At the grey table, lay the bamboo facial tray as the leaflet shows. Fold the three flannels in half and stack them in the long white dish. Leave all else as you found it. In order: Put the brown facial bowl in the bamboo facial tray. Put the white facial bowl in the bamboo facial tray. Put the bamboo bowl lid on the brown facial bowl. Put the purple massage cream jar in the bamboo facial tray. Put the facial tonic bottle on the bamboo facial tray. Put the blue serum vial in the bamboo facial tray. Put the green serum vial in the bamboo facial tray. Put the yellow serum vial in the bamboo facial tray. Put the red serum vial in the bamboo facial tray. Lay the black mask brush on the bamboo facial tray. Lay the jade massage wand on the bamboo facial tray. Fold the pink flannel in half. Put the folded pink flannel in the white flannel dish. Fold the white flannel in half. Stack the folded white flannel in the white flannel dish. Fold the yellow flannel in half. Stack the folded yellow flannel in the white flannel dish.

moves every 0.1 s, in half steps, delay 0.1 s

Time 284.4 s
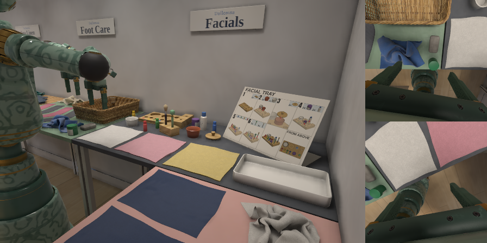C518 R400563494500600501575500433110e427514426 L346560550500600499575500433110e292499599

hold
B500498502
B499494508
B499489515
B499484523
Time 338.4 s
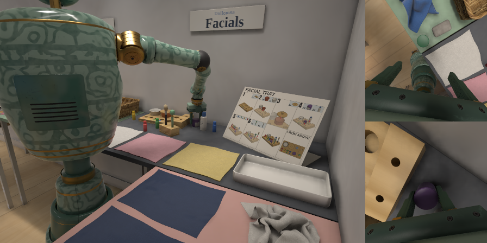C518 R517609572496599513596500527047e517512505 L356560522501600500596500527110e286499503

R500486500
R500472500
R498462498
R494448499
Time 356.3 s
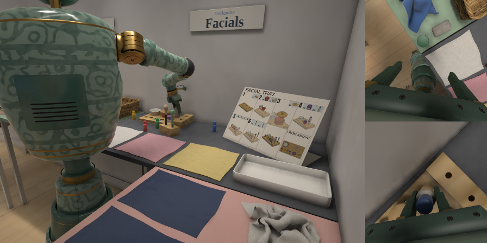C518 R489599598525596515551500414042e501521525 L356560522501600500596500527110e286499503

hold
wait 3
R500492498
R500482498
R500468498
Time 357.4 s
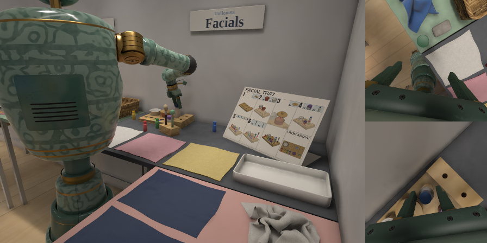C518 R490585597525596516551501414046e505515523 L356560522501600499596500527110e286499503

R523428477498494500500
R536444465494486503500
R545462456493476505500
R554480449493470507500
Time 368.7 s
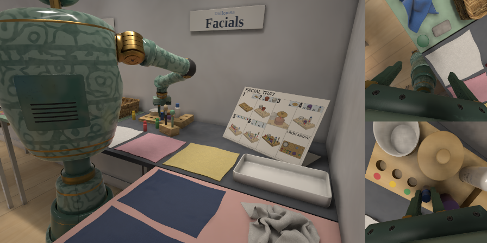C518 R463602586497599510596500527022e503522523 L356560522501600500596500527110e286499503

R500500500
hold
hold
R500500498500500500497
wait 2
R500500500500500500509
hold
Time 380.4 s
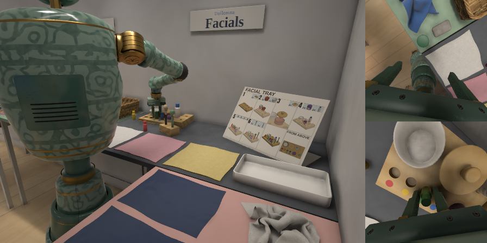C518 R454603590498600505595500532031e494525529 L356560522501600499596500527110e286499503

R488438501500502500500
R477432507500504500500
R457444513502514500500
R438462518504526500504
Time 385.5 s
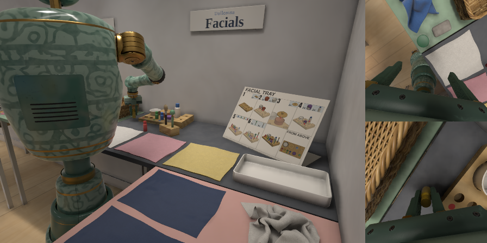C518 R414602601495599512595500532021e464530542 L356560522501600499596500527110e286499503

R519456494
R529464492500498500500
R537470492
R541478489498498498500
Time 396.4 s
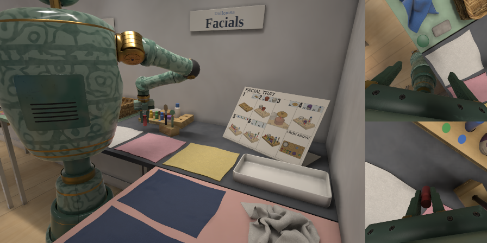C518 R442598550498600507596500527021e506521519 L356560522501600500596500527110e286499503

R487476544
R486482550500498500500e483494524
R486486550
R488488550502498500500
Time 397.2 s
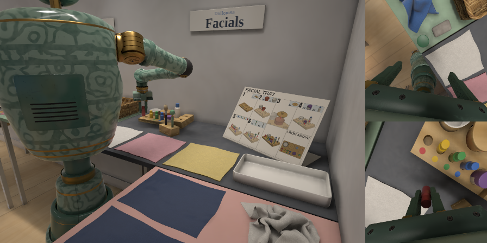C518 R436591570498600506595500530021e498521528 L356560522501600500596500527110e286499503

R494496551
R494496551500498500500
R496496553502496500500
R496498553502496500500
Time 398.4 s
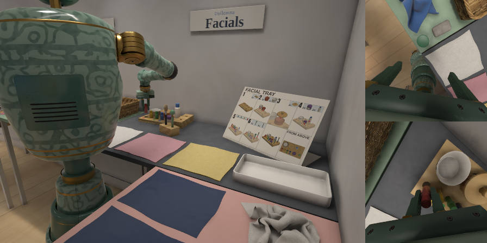C518 R435596600497600507594501535021e479527538 L356560522501600500596500527110e286499503

R500508498
R500502498
R500500498
hold
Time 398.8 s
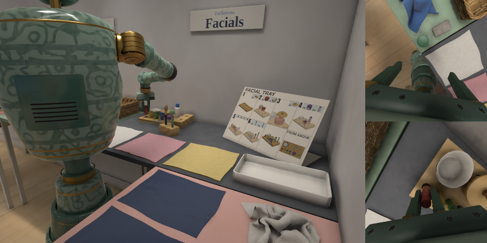C518 R435598600497600507594500535021e479527538 L356560522501600499596500527110e286499503

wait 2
R500504500
R500508500
R498510498
R498510498
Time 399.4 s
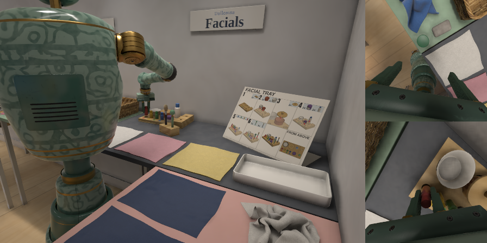C518 R435600600497600507594500535021e478528538 L356560522501600499596500527110e286499503

R500510500
R500508500
R500506498
R500506498
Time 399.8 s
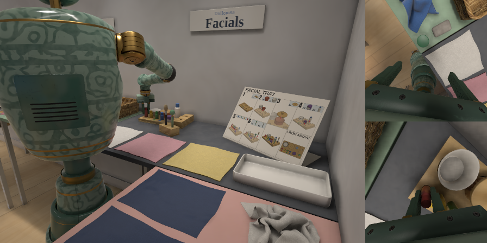C518 R435602600497600507594500535021e478529538 L356560522501600500596500527110e286499503

R500506498
R500504500
R500504500
R500506498
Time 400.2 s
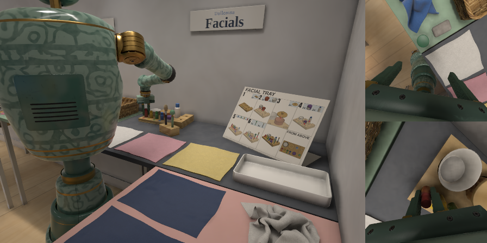C518 R435603600497600507594500535021e477530538 L356560522501600500596500527110e286499503

R500508498
R500508500
R500506500
hold
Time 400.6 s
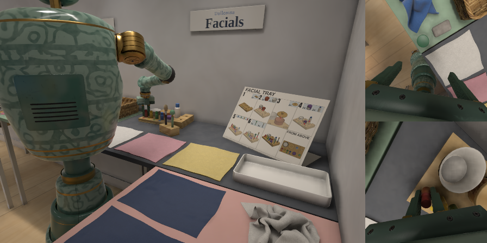C518 R435605600497600507594500535021e476531538 L356560522501600500596500527110e286499503

R500502500
hold
hold
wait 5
R500498500500500500510
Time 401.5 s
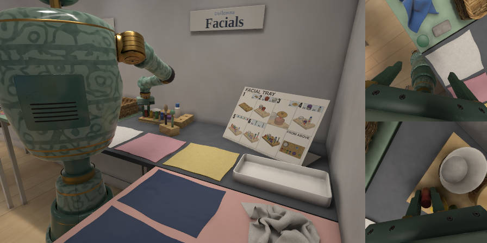C518 R435606600497600507594500535021e476531538 L356560522501600500596500527110e286499503

hold
R500500498
hold
hold
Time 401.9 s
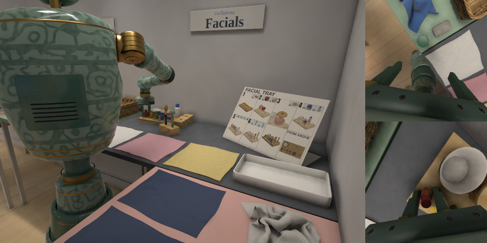C518 R435606600497600507594500535031e476531538 L356560522501600500596500527110e286499503

R500496500
R500490500
R500482500
R500468498
R500452496
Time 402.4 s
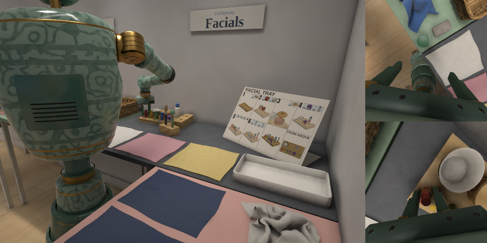C518 R435603600497600507594500535031e478529538 L356560522501600499596500527110e286499503

R501436488
R502426480500502500500
R504438467506510497500
R505456457510520497500
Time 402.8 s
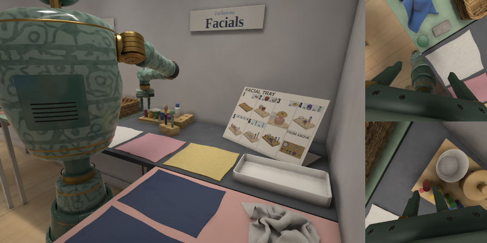C518 R435589597497600509594500533031e485523536 L356560522501600499596500527110e286499503

R508472449512528497500
R509482444514530496500
R509490442516528496500
R513496440515528494500
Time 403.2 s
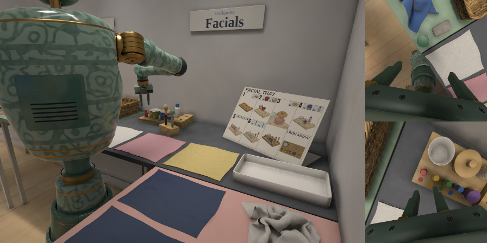C518 R437583586503598519599494513031e495520531 L356560522501600499596500527110e286499503

R517500438513530494500
R517500438514530496500
R519502439516528496500
R521504439516528496500
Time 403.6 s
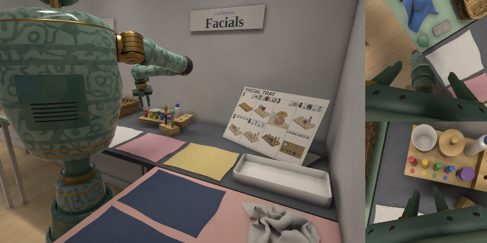C518 R441583572512595529599491490031e501519526 L356560522501600499596500527110e286499503

R523506439516530496500
R525508441513530494500
R527506442513528494500
R532508444515528494500
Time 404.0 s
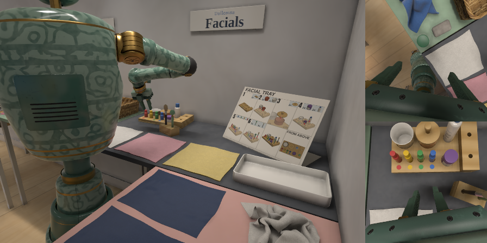C518 R446584559522590537594491467031e504520522 L356560522501600499596500527110e286499503

R534510448515530494500
R533510452514528496500
R526508465512520497500
R518504480508514497500
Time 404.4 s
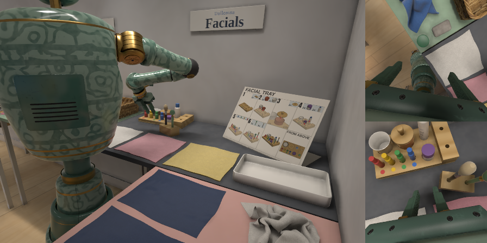C518 R453586548532585541585493447031e506522519 L356560522501600499596500527110e286499503

R512504486504510498500
R513504488504508498500e503512490
R507504487506508499500e506540469
R509502487506508499500e508566445
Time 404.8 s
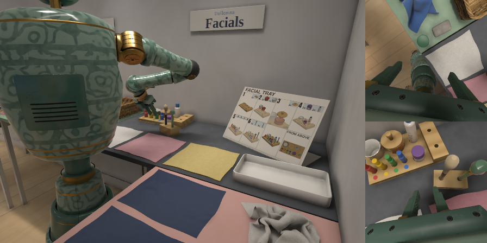C518 R456587545537583542580494441031e507526515 L356560522501600499596500527110e286499503

R517504488508510497500e505576427
R527508487510516497500e502574417
R532510484510518497500e498564418
R533512488511518495500e499542440
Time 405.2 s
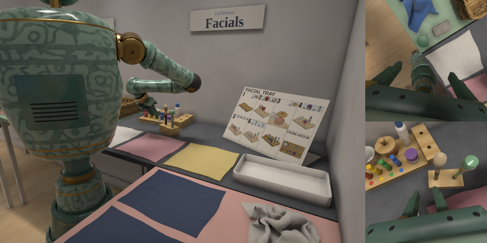C518 R460589542541581542575497434031e508538503 L356560522501600500596500527110e286499503

R532512496511518495500e499526458
R525510503508512497500e501514474
R517508504e502502486
R508506503e503498494
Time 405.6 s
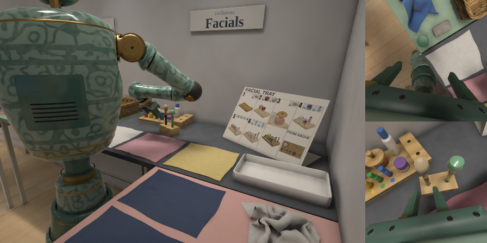C518 R467592541549577542565500424031e509544492 L356560522501600499596500527110e286499503

hold
hold
R500498500
R502500502
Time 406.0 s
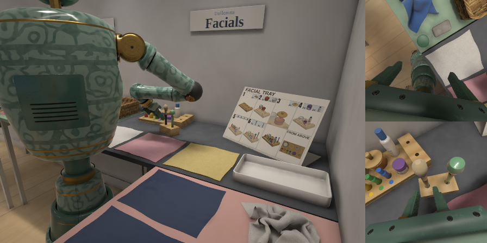C518 R468592542549577542565500424031e509544492 L356560522501600499596500527110e286499503

R506502503e499502494
R511504505e503500490
R515506508e505494493
R520508514502502500500e507490495
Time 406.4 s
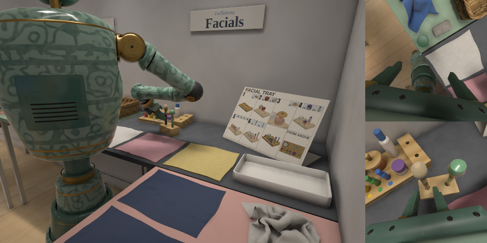C518 R470593543549577542565500424031e509544490 L356560522501600500596500527110e286499503

R524508517e509490493
R522504517e510488497
R518504512
R511502509
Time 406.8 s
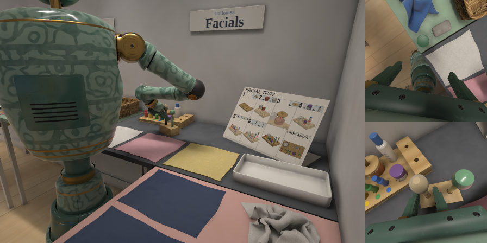C518 R475595547549576542565500424031e511541490 L356560522501600500596500527110e286499503

R507500505
hold
hold
R500500498500500500486
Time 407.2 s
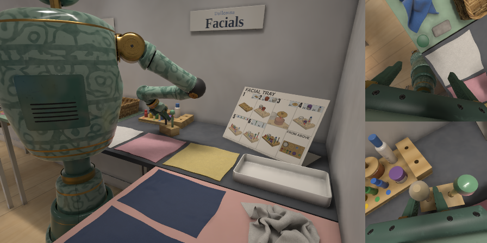C518 R476595547549576542565500424031e512540490 L356560522501600500596500527110e286499503

hold
hold
hold
R500498500500500500491
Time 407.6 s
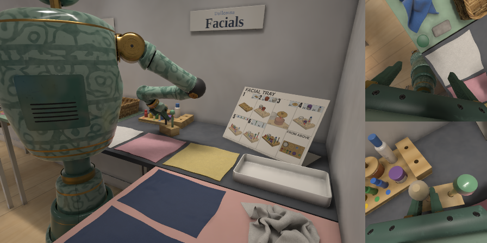C518 R476595547549576542565500424017e512540490 L356560522501600500596500527110e286499503

hold
hold
hold
R500500500500500500496
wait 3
R500496498
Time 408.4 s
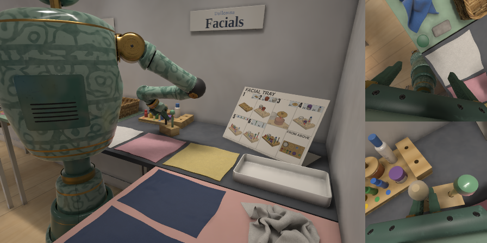C518 R476595547549576542565500424012e512540490 L356560522501600500596500527110e286499503

R500494498
R500492500
R500490500e499506492
R500484500e497508488
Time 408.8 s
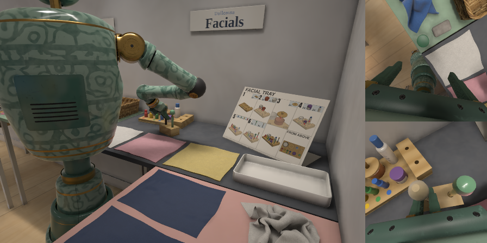C518 R476593547549576542565500424012e512540489 L356560522501600500596500527110e286499503

R498480498e497510488
R498476498e497508490
R500474500e497508490
R500472500e497510490
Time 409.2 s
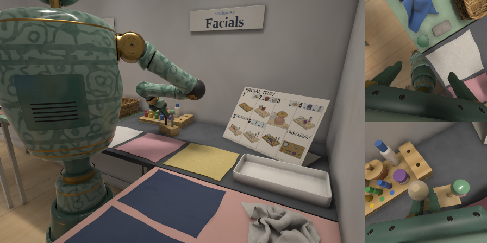C518 R476588547549577542565500424012e511542487 L356560522501600500596500527110e286499503

R500472500e495512491
R500474500e495510495
R500476500e498504498
R500478500e500502500
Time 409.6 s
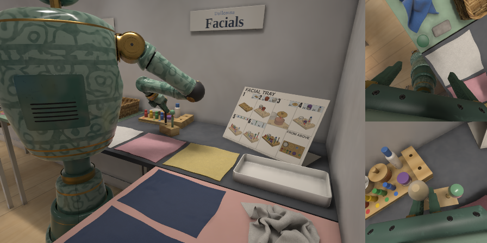C518 R476583547549577542565500424012e511544486 L356560522501600500596500527110e286499503

R500480500e500502500
R502486504500498500500e502498502
R507490509
R514492518500496500500
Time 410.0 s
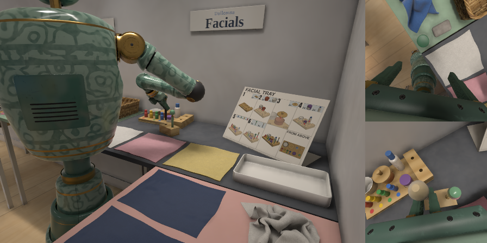C518 R476580548549577542565500424012e511543486 L356560522501600500596500527110e286499503

R519494528500494500500
R524494535500492500500
R527494541500492500500
R527496543500492500500
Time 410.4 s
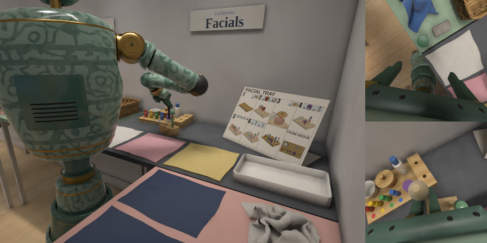C518 R482578556547577544569500428012e515535489 L356560522501600500596500527110e286499503

R530494545502492500500
R529496543500492500500
R527496543500492500500
R529498543500492500500
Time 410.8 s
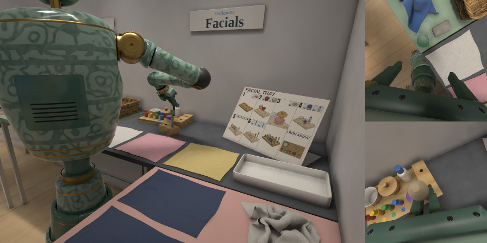C518 R488578565544577546573499431012e517530491 L356560522501600500596500527110e286499503

R529498543500494502500e507476509
R529498543502494502500e505480509
R529500541502492500500e503488506
R529502541500492500500e499494508
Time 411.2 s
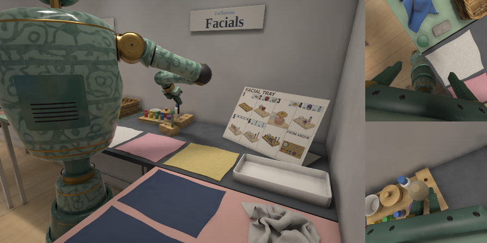C518 R495578576541576549577500436012e518525493 L356560522501600500596500527110e286499503

R529502543500494500500e497498510
R529504543500494500500
R527506541500492500500
R524508535500492500500
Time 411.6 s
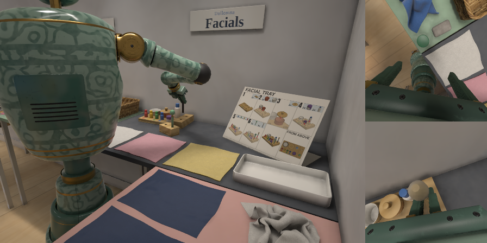C518 R501579584539577551580500439012e518525495 L356560522501600500596500527110e286499503

R520510530
R512510519502498500500
R505510507
R502506502
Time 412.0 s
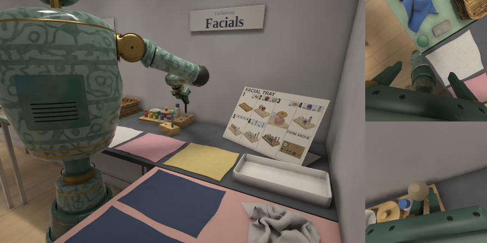C518 R505582590537577553582500442012e516528497 L356560522501600500596500527110e286499503

hold
hold
R500500498
R502504498
R503506496
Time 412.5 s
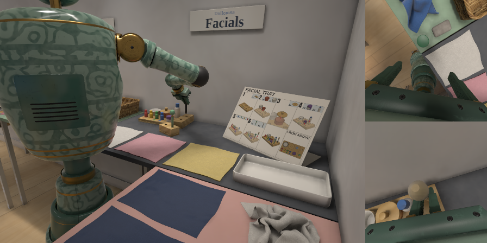C518 R505582590537576553581500442012e516529497 L356560522501600500596500527110e286499503

R503508496
R502510498
R502510498
R502506498
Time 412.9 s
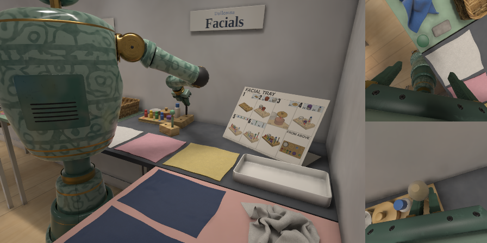C518 R505584590537576553581500442012e516529496 L356560522501600500596500527110e286499503

R500506498
R500506498
R500506500
R500506500
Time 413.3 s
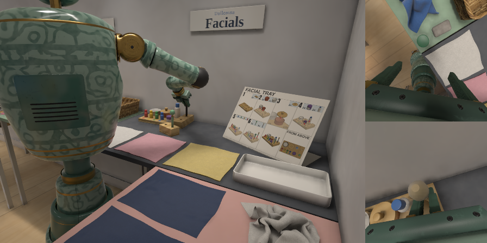C518 R506586590537576552582500442012e515530496 L356560522501600500596500527110e286499503

R500506500
R500508498
R500508498
R500508500
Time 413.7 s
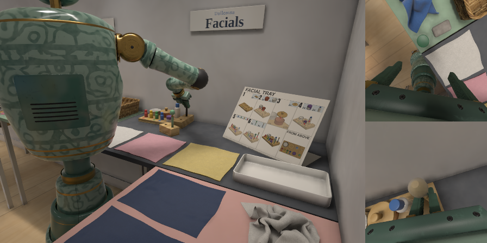C518 R506588590537577552581500442012e515531496 L356560522501600500596500527110e286499503

R500510500
R500510500
R500510498
R500510498
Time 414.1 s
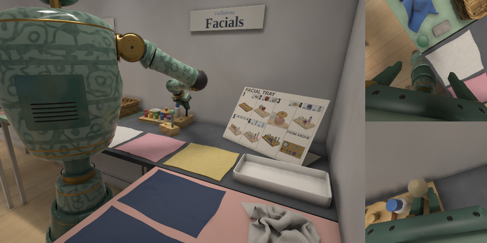C518 R506590590537576552581500442012e514533496 L356560522501600500596500527110e286499503

R500510498
R500510500
R500510500
R500510498
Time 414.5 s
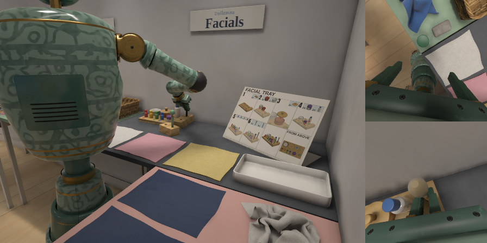C518 R506593590537576552581500442012e513535496 L356560522501600500596500527110e286499503

R500508498
R500506500
R500504500
hold
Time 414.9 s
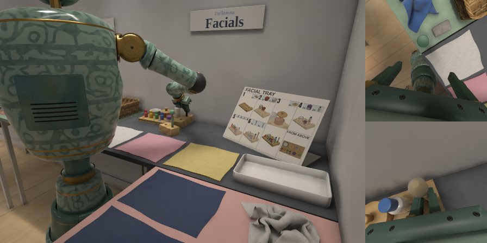C518 R506595590537576552581500442012e513536496 L356560522501600500596500527110e286499503

R500502498
R500502498
R500504498
hold
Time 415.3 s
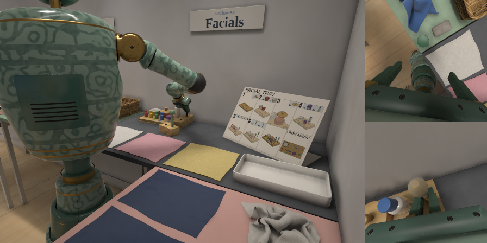C518 R506595590538576553581500442012e513536496 L356560522501600500596500527110e286499503

R500500500
hold
hold
hold
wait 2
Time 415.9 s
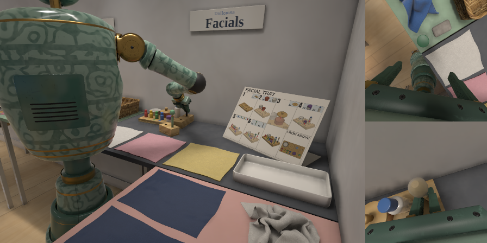C518 R506595590537576553581500442012e513536496 L356560522501600500596500527110e286499503

R500500498500500500524
hold
hold
hold
R500498500
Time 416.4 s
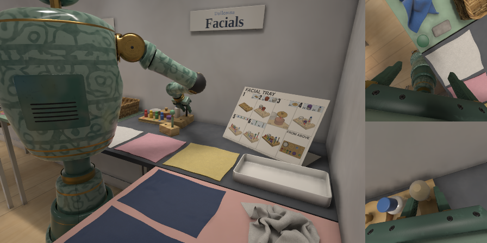C518 R506595590537576552581500442036e513536496 L356560522501600500596500527110e286499503

hold
hold
R497494494
R493490489
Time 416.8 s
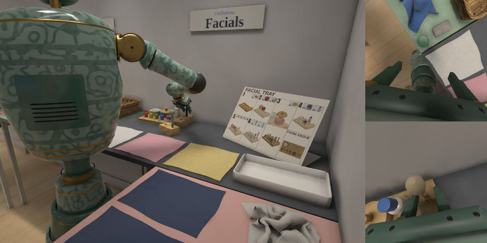C518 R506595589537576552581500442036e513535495 L356560522501600500596500527110e286499503

R486480482
R483468474
R484454466
R489444459498498500500
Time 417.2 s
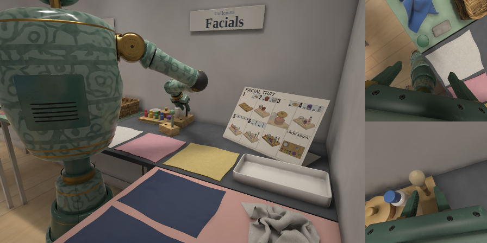C518 R503589585537576553581500442036e517530493 L356560522501600499596500527110e286499503

R495446458498488502500e530440468
R500452464498476502500e521474443
R508460463498470500500e513504422
R516470462498468500500e504518415
